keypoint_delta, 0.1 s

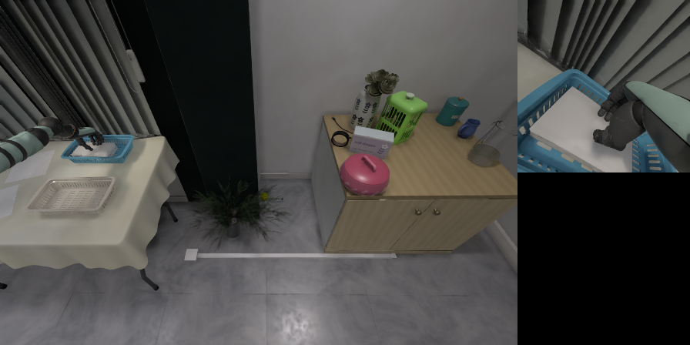R -849 738 871, 0 100 2, 7 -2 100, 24, tips 15 27 124, 22 67 126, 5 66 125, -13 67 122, -32 68 109. Base. Camera 895, -2 74 67, 100 3 0

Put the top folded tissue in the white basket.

R500499501500500496501500505t500500500i500500500m500501500r500500500l500501500 B500500500
